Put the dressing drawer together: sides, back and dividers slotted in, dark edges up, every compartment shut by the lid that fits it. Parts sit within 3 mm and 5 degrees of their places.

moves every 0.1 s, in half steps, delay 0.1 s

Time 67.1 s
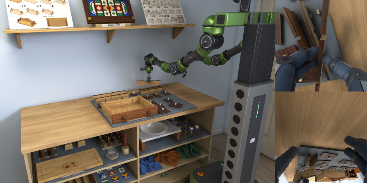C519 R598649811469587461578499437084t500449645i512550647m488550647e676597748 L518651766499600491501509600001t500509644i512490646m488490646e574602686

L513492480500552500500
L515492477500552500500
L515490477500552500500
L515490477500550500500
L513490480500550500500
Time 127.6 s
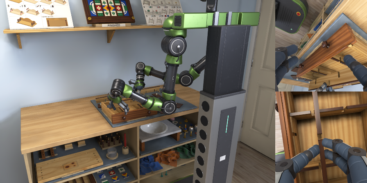C519 R488649635465593492458492590001t500491644i512509646m488509646e585611641 L468649585524589539415500552083t500550646i512450647m488451647e544637577

hold
hold
hold
hold
hold
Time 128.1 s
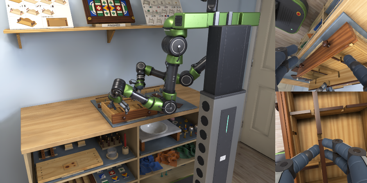C519 R488649636465593492458492590001t500491644i512509646m488509646e585611642 L468649585524589539415500552083t500550646i512450647m488451647e544637577

hold
hold
R489502484502498500500
R477506471506496500500
R477516469
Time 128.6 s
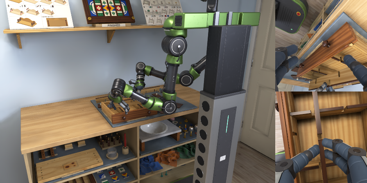C519 R486649633465594493457490590001t500491644i512509646m488509646e583610641 L469649585524589539415500552083t500550646i512450647m488451647e544637577

R487524480504496502500
R500528492
R504526500
R504522500
R504518500
